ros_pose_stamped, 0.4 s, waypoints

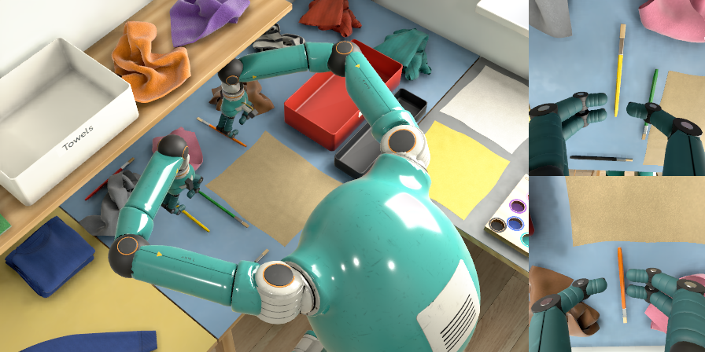R 597 -177 60, -1 1 -100, -3 100 1, 24, tips 0 -21 130, 12 20 130, -12 20 130. L 524 111 80, 1 0 -100, 0 -100 0, 23, tips 0 21 129, 12 -20 131, -12 -20 131. Base. Camera -325 684 1614, 40 -41 -82, -76 -65 -4
right_pose: {position: {x: 0.5970, y: -0.1767, z: 0.0602}, orientation: {x: 0.017, y: -1.000, z: -0.003, w: 0.005}}
right_gripper: {position: 0.0238}
right_thumb: {thumb_x: 0.0000, thumb_y: -0.0210, thumb_z: 0.1296}
right_index: {index_x: 0.0115, index_y: 0.0199, index_z: 0.1305}
right_middle: {middle_x: -0.0115, middle_y: 0.0199, middle_z: 0.1305}
left_pose: {position: {x: 0.5242, y: 0.1113, z: 0.0801}, orientation: {x: -1.000, y: 0.000, z: -0.004, w: 0.001}}
left_gripper: {position: 0.0234}
left_thumb: {thumb_x: 0.0000, thumb_y: 0.0207, thumb_z: 0.1293}
left_index: {index_x: 0.0115, index_y: -0.0195, index_z: 0.1306}
left_middle: {middle_x: -0.0115, middle_y: -0.0200, middle_z: 0.1307}
base: {forward: 0.0000, left: 0.0000, turn_left: 0.000}

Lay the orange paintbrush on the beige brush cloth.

right_pose: {position: {x: 0.6421, y: -0.1672, z: 0.0479}, orientation: {x: 0.022, y: -1.000, z: -0.004, w: 0.002}}
right_gripper: {position: 0.0243}
right_thumb: {thumb_x: 0.0000, thumb_y: -0.0209, thumb_z: 0.1291}
right_index: {index_x: 0.0115, index_y: 0.0204, index_z: 0.1301}
right_middle: {middle_x: -0.0115, middle_y: 0.0204, middle_z: 0.1301}
left_pose: {position: {x: 0.5372, y: 0.1068, z: 0.0703}, orientation: {x: -1.000, y: 0.000, z: -0.004, w: 0.001}}
left_gripper: {position: 0.0233}
left_thumb: {thumb_x: 0.0000, thumb_y: 0.0206, thumb_z: 0.1291}
left_index: {index_x: 0.0115, index_y: -0.0200, index_z: 0.1314}
left_middle: {middle_x: -0.0115, middle_y: -0.0200, middle_z: 0.1314}
